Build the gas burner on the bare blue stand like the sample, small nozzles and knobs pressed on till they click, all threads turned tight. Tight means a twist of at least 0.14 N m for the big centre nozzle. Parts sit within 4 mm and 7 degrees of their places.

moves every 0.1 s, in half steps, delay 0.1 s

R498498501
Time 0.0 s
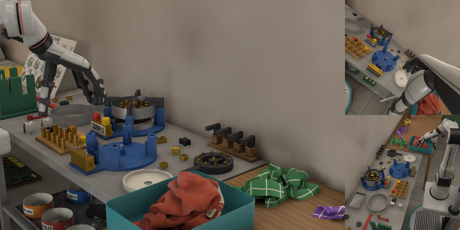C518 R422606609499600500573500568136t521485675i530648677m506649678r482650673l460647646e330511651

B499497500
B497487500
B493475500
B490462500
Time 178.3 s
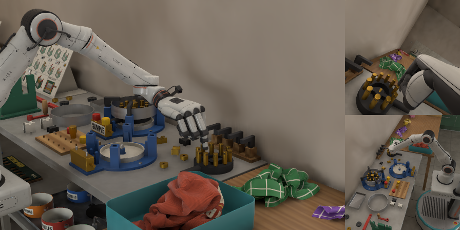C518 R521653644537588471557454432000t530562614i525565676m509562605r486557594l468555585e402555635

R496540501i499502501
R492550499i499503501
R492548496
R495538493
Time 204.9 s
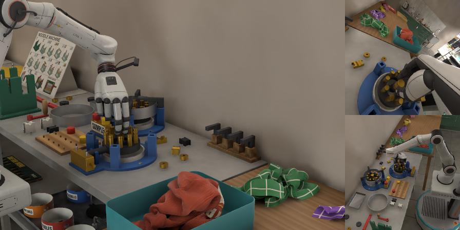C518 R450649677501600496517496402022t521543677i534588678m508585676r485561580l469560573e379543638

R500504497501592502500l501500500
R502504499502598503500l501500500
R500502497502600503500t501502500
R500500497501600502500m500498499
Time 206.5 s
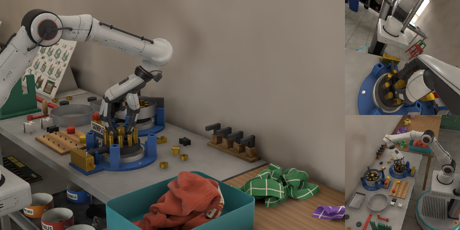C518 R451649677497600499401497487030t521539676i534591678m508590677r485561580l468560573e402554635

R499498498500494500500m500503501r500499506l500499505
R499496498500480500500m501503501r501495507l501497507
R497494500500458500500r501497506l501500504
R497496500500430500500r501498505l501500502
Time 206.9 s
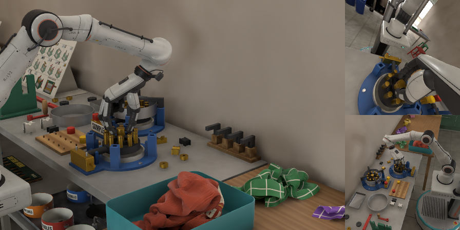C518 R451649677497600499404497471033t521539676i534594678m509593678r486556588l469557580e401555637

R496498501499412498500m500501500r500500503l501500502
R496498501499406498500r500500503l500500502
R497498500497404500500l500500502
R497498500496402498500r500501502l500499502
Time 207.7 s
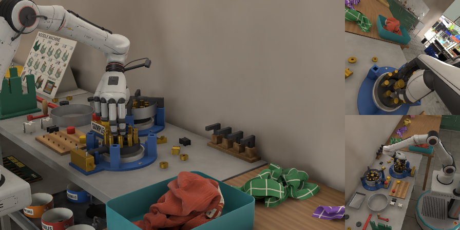C518 R450649677500600497514497401034t521538676i534594678m509594678r486557594l470556584e380543638

R499496498498404497500
R498496497499404496500
R498498497500404497500
R498496497502404499500
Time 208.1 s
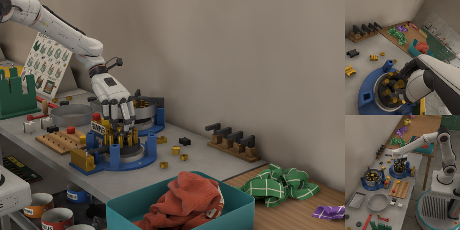C518 R450649677502600497576497435034t521538676i534594678m509594678r486557594l470555584e366534624

R498496497502404499500
R499496496500406497500
R498496497500414497500
R498496497503436498500
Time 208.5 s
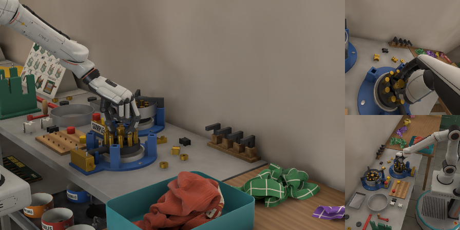C518 R450649677503600498600497499034t521538676i534594678m509594678r486557594l470555584e356531609

R500496497503460498500
R502498499502482499500
R500498500
R499498498503500500500
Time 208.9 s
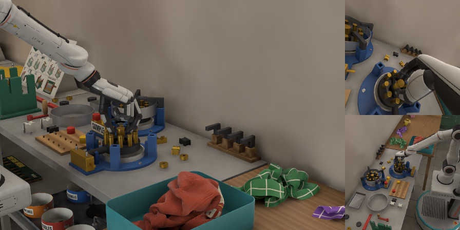C518 R450649677503600500598497518034t521538676i534594678m509594678r486557594l470555584e353530606

hold
hold
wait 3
R500500500
hold
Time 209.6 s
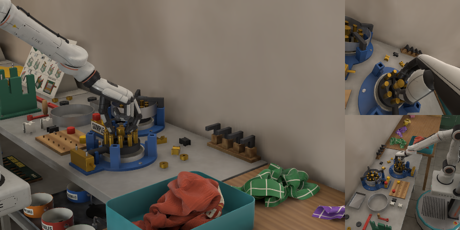C518 R450649677503600501598497518034t521538676i534594678m509594678r486557594l470555584e353530605

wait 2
R500500500
R498502501t501502500i500498500m500498500
R497502500t501505500i500496500m500495500
Ri500496500
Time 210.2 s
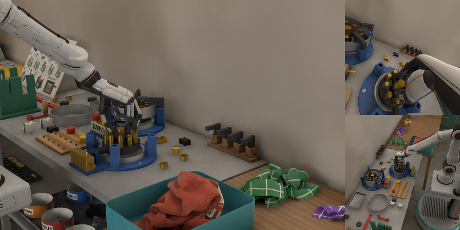C518 R450649677503600501598497518032t521540676i534592678m509593678r486557594l470555584e353530606

Rt500504500i500496500m500496500
Rt500504499i499498499m500498499
Rt502520494i498490497m499491496r499500497l500501497
Rt504536486i497483494m499483492r500500496l501500496
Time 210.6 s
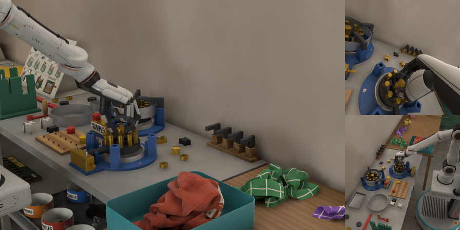C518 R450649677503600501598497518021t522545676i534589677m509588677r486557593l470556583e353530605

Rt504540483i497480493m499481492r500500496l501501496
R502498499500502500500i497479493r500500496l501501496
R502498499500516500500t504537485i497480493r500500496
R500498500500534500500t503533487i497483494m499485493r500501496l500501497
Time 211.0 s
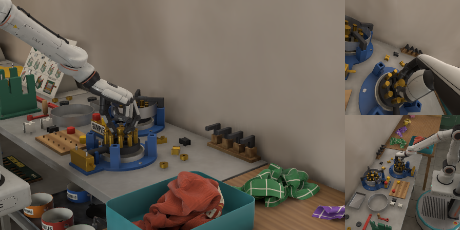C518 R450649677503600501599497513018t522547675i534587677m509587677r486557587l470557578e354530606

R501500502500558500500t503528490i497486496m500488495r500501496l500501497
R501500502500580500500t502521494i498490497m500491497r500501496l500501497
R502500503498592501500t501513496i498493498m500495498r499501496l500501497
R502500503498594501500t501509498i499495499m500497499r499501497l500501497
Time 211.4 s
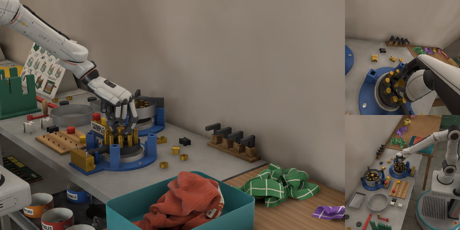C518 R450649677503600500592497460020t521546676i534587678m509587677r486558582l469558574e361532616

R501500502498596501500t501506498i499497499m500498499r499502498
R501502502498596501500t502507498r500502498
R503502500500596503500t502508498r500502499
R503500500500596503500t502512497i499495499m500496499
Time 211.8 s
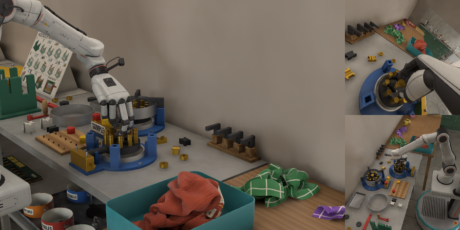C518 R451649678503600497543497410021t521545676i534588678m509587677r486560580l469559572e374539633

R503502498500596503500t503520494i498491497m500492497l500500501
R503502498500596503500t503522493i498489496m500490496
R503502498502596503500t503521494i498489497
R503500498502594503500t504520494i498490497m500491497l501500499
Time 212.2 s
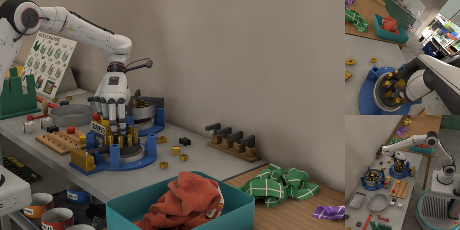C518 R451649678500600496473497404020t520546676i534587678m509587677r486561580l468559573e388550643

R502500496501594502500
R502502496501596502500t503517495i498491497m500492497
R503500493503596500500t503515496i499492498m500493498
R503500493504594502500t503513496i499493498m500494498
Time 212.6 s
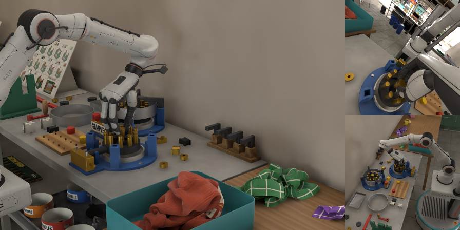C518 R451649678498600497417497445020t521546676i534587678m509587677r486561580l469559572e399556641

R501500494504574502500t503513497
R502500496503550500500t502509498i499495499m500496499
R500500497503526500500t501504499i499498499m500498499
Rt500499500i500501500m500501500
